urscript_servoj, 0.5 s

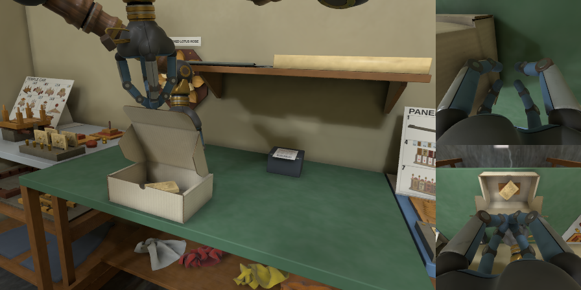R joints 26 72 -86 110 64 -99 36, 638 1 276, 17 -1 -99, 71 69 11, 0, tips 0 -10 176, 10 0 175, 1 10 176, -9 0 175. L joints 5 80 -121 45 119 -65 -103, 787 9 67, -18 -13 -98, 70 68 -22, 44, tips 0 32 179, 31 0 179, 0 -32 179, -32 0 179. Torso joints 414. Base. Camera 94 -394 360, 89 36 -27, 39 -92 4
servoj([0.4576, 1.2620, -1.4938, 1.9118, 1.1241, -1.7271, 0.6295]) # right
rq_move(255) # right
set_thumb([0.000, -0.010, 0.176]) # right
set_index([0.010, 0.000, 0.175]) # right
set_middle([0.001, 0.010, 0.176]) # right
set_ring([-0.009, 0.000, 0.175]) # right
servoj([0.0925, 1.3999, -2.1049, 0.7904, 2.0712, -1.1364, -1.7965]) # left
rq_move(198) # left
set_thumb([0.000, 0.032, 0.179]) # left
set_index([0.031, 0.000, 0.179]) # left
set_middle([0.000, -0.032, 0.179]) # left
set_ring([-0.032, 0.000, 0.179]) # left
set_torso([0.414])
set_base([0.000, 0.000, 0.0000])

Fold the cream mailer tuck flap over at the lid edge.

servoj([0.4969, 1.2481, -1.7096, 2.1675, 0.6852, -1.7081, 0.8650]) # right
set_thumb([0.000, -0.009, 0.174]) # right
set_index([0.005, 0.001, 0.172]) # right
set_middle([0.001, 0.005, 0.172]) # right
set_ring([-0.004, 0.001, 0.172]) # right
servoj([0.0928, 1.4010, -2.1044, 0.7902, 2.0717, -1.1378, -1.7960]) # left
set_index([0.032, 0.000, 0.179]) # left
set_middle([0.000, -0.031, 0.179]) # left
set_torso([0.412])
